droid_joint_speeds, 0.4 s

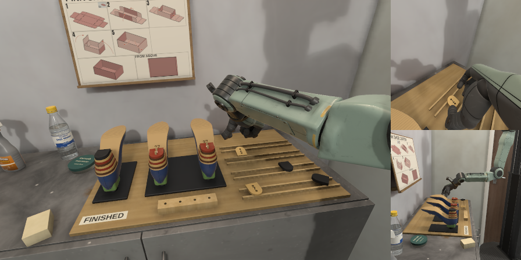R joints 0 5 85 -41 -71 109, 611 -124 107, 45 -1 -89, -3 -100 0, 33, tips 21 20 132, 21 92 134, 8 52 89, -14 48 80. Torso joints 827. Base. Camera 144 282 423, 80 -41 -43, -47 -88 -5

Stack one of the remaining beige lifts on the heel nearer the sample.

[-0.02, 0.34, -0.83, -0.27, -0.05, 1.05, 0.72, 0.000, 0.000, 0.000, 0.000, 0.000, 0.000, 0.000, 0.000, 0.000, 0.000, 0.000, 0.000, 0.000, 0.000, 0.000, 0.000]
